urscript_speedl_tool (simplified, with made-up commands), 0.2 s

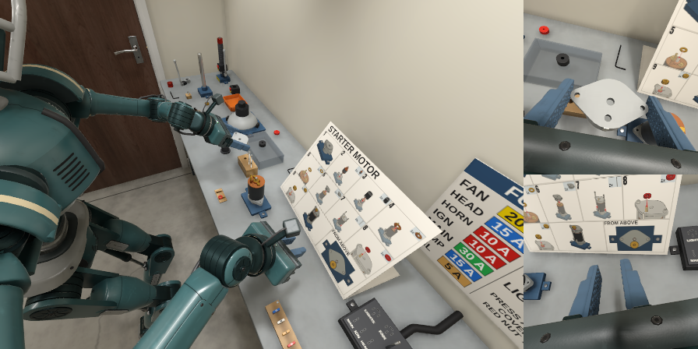R 87 476 248, 63 64 45, 58 1 -81, 24. L -57 475 626, 72 61 34, 42 1 -91, 85. Base. Camera 673, 2 71 70, 100 -3 0

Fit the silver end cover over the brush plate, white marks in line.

right: speedl(in_tool([0.000, 0.000, 0.000, 0.00, 0.00, 0.00]), a=5)
right: rq_move(199)
left: speedl(in_tool([0.000, 0.000, 0.000, 0.00, 0.00, 0.00]), a=5)
left: rq_move(71)
set_base([0.009, -0.154, 0.00])
